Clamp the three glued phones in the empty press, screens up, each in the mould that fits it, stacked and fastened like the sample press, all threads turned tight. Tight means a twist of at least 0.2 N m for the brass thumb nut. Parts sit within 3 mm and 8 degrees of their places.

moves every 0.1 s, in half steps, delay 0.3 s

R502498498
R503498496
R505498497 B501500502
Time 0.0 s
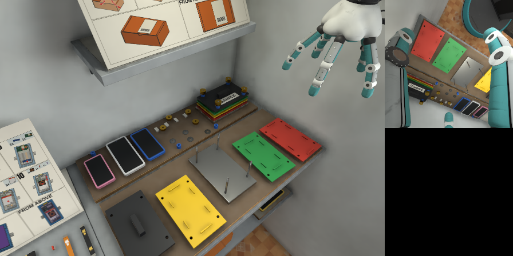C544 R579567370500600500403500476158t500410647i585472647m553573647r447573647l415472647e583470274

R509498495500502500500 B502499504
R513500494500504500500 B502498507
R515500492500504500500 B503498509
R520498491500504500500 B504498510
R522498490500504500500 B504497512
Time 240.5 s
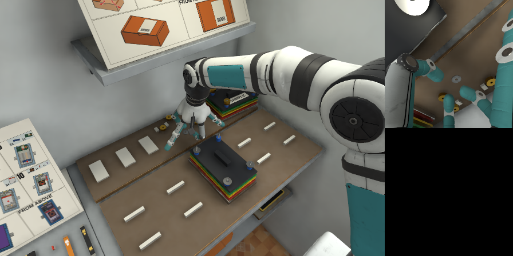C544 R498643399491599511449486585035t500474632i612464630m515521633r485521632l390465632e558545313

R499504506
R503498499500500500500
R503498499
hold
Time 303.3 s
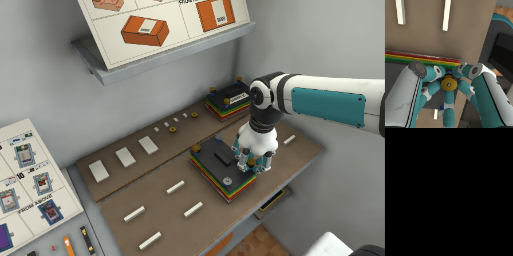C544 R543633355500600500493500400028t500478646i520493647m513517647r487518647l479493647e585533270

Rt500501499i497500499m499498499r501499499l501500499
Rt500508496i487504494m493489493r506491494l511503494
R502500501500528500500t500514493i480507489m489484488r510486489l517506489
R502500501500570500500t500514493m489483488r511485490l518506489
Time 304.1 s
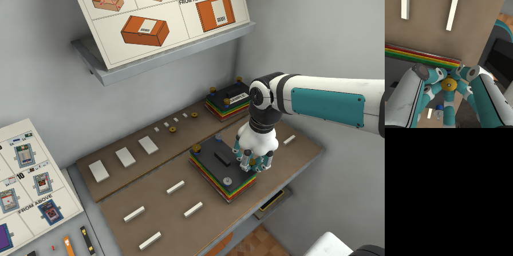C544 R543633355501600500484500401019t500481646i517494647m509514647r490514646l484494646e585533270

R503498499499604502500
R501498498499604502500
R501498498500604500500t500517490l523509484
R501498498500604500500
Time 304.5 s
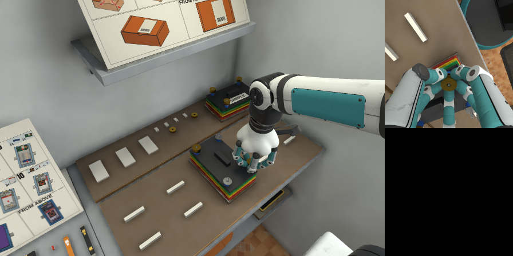C544 R543633355500600500414500449019t500482646i517495646m509515646r490513646l484494646e585533270

R501498498500604500500i475507484m488477484r514481485l523510484
R501498498500604500500
R501498498500602500500
R501498498502602501500m489476484l523511484
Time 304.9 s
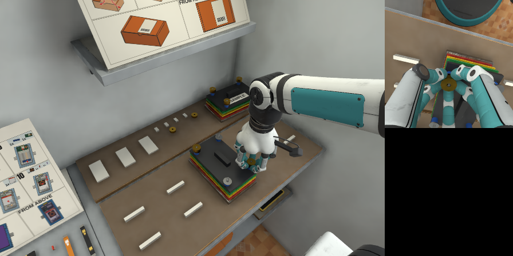C544 R543633355500600500403500524018t500482646i517495646m508515646r490513646l484494646e585533271

R501498498502604501500
R501498498499604502500
R499498497499604502500
R499500497500604500500
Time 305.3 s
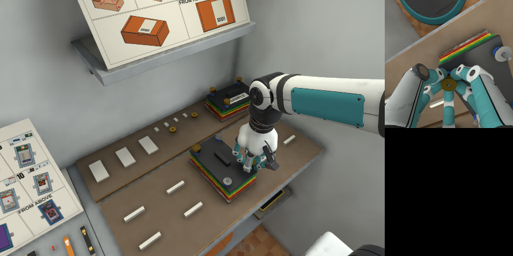C544 R543633355501600501447500585019t500482646i517495646m509514647r490514646l484495646e585533270

R499500497500604500500i477510484m487477483r512479484l524507483
R499498497500602500500
R501498498502602501500i478513484m484479483r509476484l526503483
R499498497502604501500i478514484r508476484l525502484
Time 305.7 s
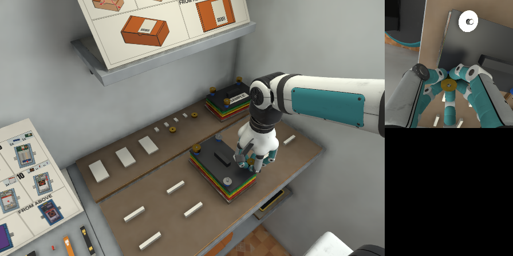C544 R543633355500600500513500599018t500482646i515492646m511513647r493515646l483498646e585533271

R498498499500604500500
R498498499500604500500i478515484m484479483r508476484l526502484
R499498497500604500500
R501498498502604501500
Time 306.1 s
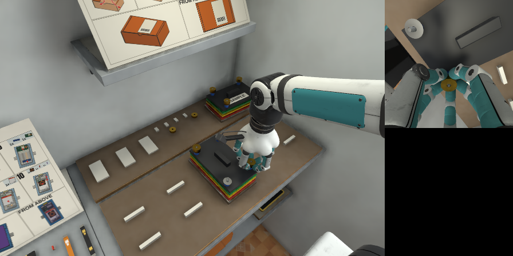C544 R543633355500600500579500562018t500482646i516493646m511513647r492515646l483497646e585533270

R501500498500604500500
R499500497500602500500t500510495i486508492m491486491r507485492l517502491
R498500499500602500500t500502499i497502499m498497499r501497499l503501499
R500500500502590501500t500499500i501500500m501500500r500501500l499500500
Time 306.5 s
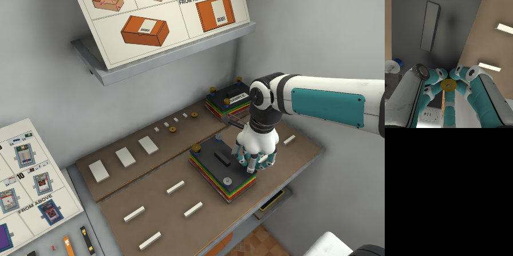C544 R543633355500600500599500488018t500482646i516494646m510514647r491515646l483496646e585533270

R500500500502552501500m500501500
R500500500500518500500t500499499m500500499r499500499l500499499
Ri501501499m500501499l500499499
Rt500496499i503500499m501503499r497502499l497498499
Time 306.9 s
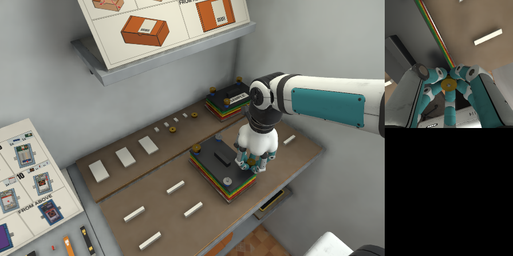C544 R543633355500600501568500427023t500480646i518493647m512515647r491517647l481496647e585533270

Rt500497500i504500499m501503499r497502500l496498500
R501500498499486502500r497502500l497499501
R501500498499448502500m502502500l498499500
R502498501500412500500t500500501i501500501
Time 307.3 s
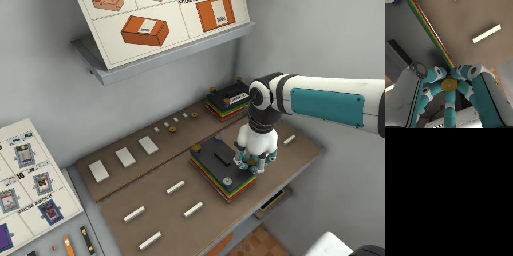C544 R543633355501600500567500426027t500477645i520493646m512517646r489518646l480495646e585533271

R502498501500398500500i501500501r499500500l499499500
R502500501500396500500t500500501
R503500499500396500500
R503498499500398500500t500499500
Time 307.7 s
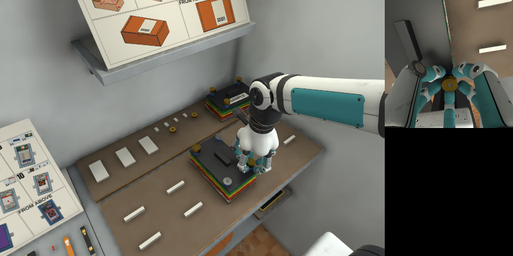C544 R543633355500600500593500463031t500477646i522492646m514519646r487520646l478494646e585533271

R502498501500398500500l500499500
R502500501500396500500
R500500500500396500500
R501498498500396500500
